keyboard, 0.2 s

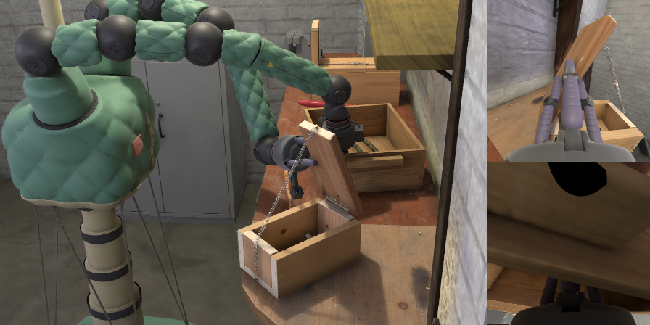R 224 733 1425, 10 99 13, -61 17 -77, 14. L 132 548 1137, 42 -31 -85, -80 -56 -18, 30. Camera 762, -2 44 90, 100 5 0

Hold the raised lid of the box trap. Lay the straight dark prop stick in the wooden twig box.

R> z13 L> x30
